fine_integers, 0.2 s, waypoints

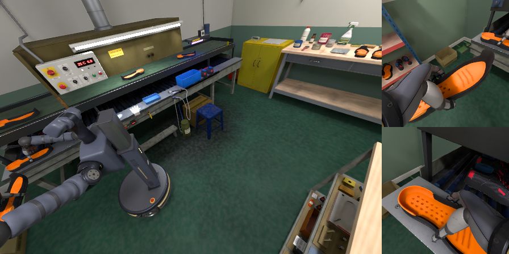R 756 -315 786, 30 30 -90, 60 -80 -7, 90, tips 16 -11 123, 21 94 126, 4 94 126, -12 94 122, -28 107 100. L 501 156 913, -1 -43 -90, -100 -5 4, 65, tips 15 -5 124, 21 -87 126, 4 -84 126, -12 -83 121, -27 -88 110. Base. Camera -447 719 1592, -16 -70 -70, -94 32 -10
75630,-31515,78588,-27443,-8841,-5715,9031,1591,-1098,12346,2101,9445,12564,387,9420,12568,-1220,9447,12151,-2811,10703,10033,50077,15586,91306,20247,-19070,4188,6544,1480,-517,12431,2068,-8682,12564,413,-8439,12610,-1219,-8343,12130,-2676,-8757,10961,0,0,0

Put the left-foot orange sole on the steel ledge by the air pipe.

75645,-31518,78368,-27462,-8842,-5709,7322,1388,171,12636,2090,8461,12649,390,8888,12554,-1221,9155,12151,-2808,10645,9990,50106,15579,91367,20248,-19071,4185,5006,1583,-1456,12436,2066,-8046,12565,417,-8104,12577,-1222,-8324,12128,-2743,-9044,10846,19,0,3
